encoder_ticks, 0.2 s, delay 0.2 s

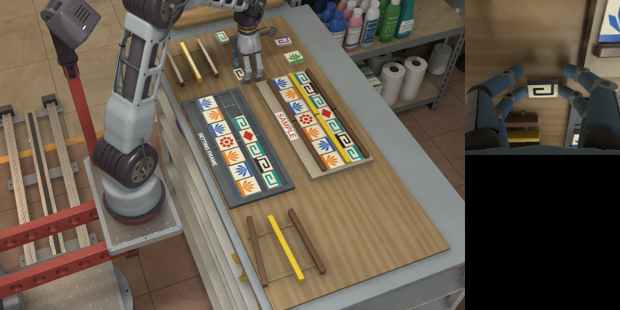R joints -29 17 107 0 56 119, 752 240 31, 0 0 -100, 0 -100 0, 55, tips 18 -36 147, 18 35 146, -18 33 146, -18 -33 146. Torso joints 245. Base. Camera 245 -946 1165, 23 60 -77, 93 -36 0
1717,2240,3268,2045,2684,3406,55,18,-36,147,18,35,146,-18,33,146,-18,-33,146,245,0,0,2048

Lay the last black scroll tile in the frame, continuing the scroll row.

1715,2225,3259,2046,2706,3236,46,18,-33,146,18,32,146,-18,31,146,-18,-31,146,245,0,0,2048
